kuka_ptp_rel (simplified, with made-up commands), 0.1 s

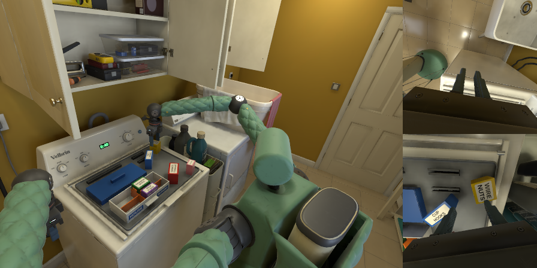R joints 115 16 -107 86 -66 82 33, 805 82 112, 0 0 -100, 53 -85 0, 64. L joints 40 124 -36 123 116 -84 -64, 415 656 148, 0 0 -100, 96 28 0, 20. Torso joints 544. Base. Camera -169 602 785, 64 -60 -48, -64 -76 10

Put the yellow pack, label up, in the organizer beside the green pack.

R: PTP_REL {A1 -0.43, A2 0.19, A3 0.04, A4 -1.18, A5 -0.16, A6 0.27, A7 -1.64}
